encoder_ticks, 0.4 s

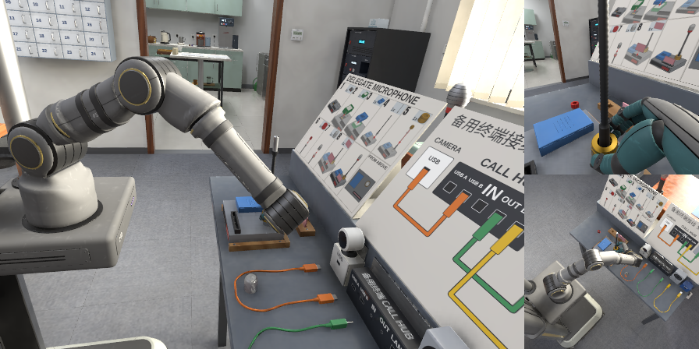R joints 23 51 -4 81 -117 -77 104, 511 -29 866, -33 62 -71, 85 52 6, 25, tips 13 20 104, 20 57 105, 5 58 105. Torso joints 509. Base. Camera 331 -648 1266, 22 88 -42, 98 -20 8
2310,2629,2002,2973,713,1177,3233,25,13,20,104,20,57,105,5,58,105,509,0,0,2048

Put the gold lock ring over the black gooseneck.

2330,2423,2027,3366,1068,1487,3121,10,13,34,101,19,51,104,5,52,103,509,0,0,2048
